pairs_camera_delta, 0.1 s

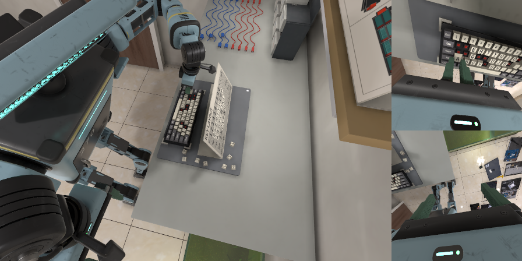R -182 192 394, 2 47 88, -24 86 -46, 110. L -33 -185 894, -11 44 89, -22 86 -46, 14. Base. Camera 770, -1 -47 -88

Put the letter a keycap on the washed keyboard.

L: position x=-1 y=+3 z=+4 rotation rx=+0.0 ry=+0.0 rz=+0.1 grip=-5
